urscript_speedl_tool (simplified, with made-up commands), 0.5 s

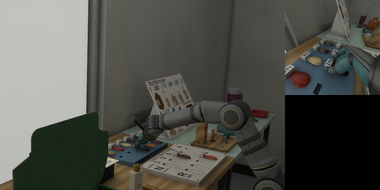R 5 505 1477, -56 77 31, 49 0 87, 12, tips 13 21 104, 13 56 105, 6 37 61. Base. Camera 521, 1 19 98, 100 -5 0

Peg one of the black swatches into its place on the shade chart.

speedl(in_tool([-0.001, -0.032, -0.098, 0.00, 0.00, 0.00]), a=5)
rq_move(255)
set_thumb([0.000, 0.003, -0.001])
set_index([0.000, -0.003, -0.001])
set_middle([0.000, 0.000, -0.006])
set_base([0.000, 0.000, 0.000])
